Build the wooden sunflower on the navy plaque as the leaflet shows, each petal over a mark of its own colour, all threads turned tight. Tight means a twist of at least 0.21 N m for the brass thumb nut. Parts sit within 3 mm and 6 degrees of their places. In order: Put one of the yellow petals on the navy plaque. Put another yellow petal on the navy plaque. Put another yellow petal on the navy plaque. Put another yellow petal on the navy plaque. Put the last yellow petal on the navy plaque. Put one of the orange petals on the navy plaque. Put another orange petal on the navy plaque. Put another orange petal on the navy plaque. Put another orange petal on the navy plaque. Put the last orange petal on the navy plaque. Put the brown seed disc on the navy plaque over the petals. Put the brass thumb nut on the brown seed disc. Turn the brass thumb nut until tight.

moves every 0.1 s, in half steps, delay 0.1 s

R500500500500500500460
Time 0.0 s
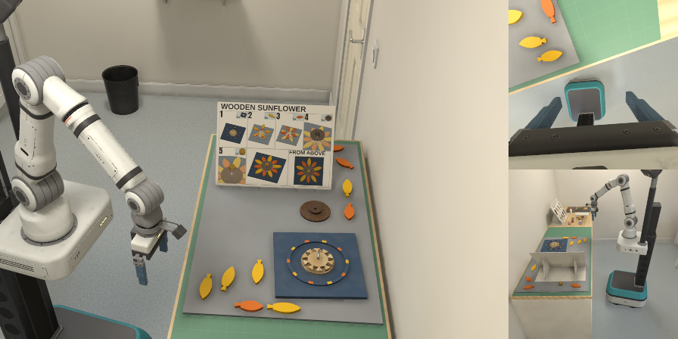C537 R449775505500600500471500404110e385666548

R502492510501500498460
R505480527499500497460
R508462546498500495460
R512446566497500492467
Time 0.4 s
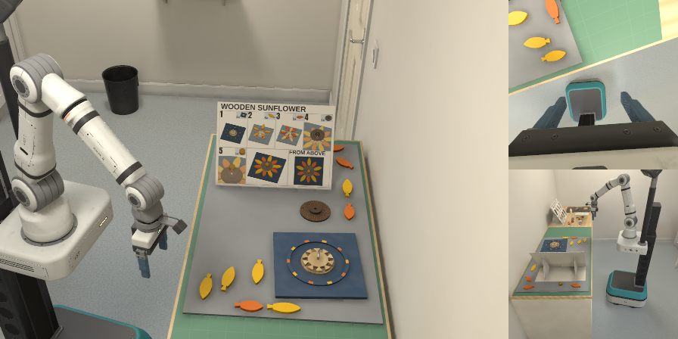C537 R450771511502600499471500404084e381664552

R514436576496500489500
R513432578496500489500
R516436577498500490500
R516442577498500490500
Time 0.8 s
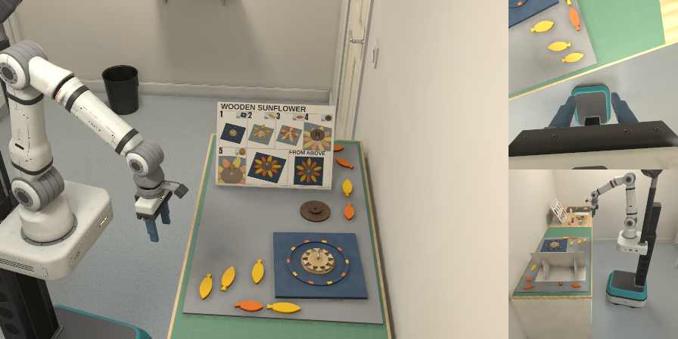C537 R452759525509600496471499404060e372662560

R515456565500498491500
R508470546501498494500
R506486525
hold
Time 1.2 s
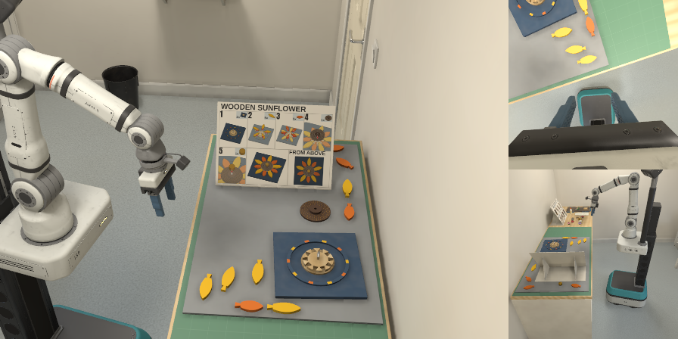C537 R455751537514599496472500404060e363661565

hold
hold
R500498500 B499500500
B491500500
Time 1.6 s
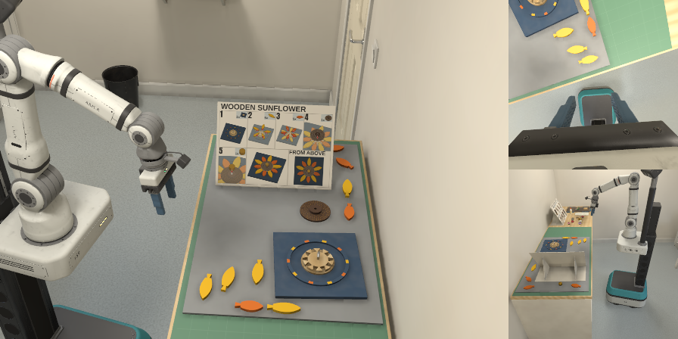C537 R455751538514599496472500404060e363661565

B479500500
B470500500
B468500500
B473500500
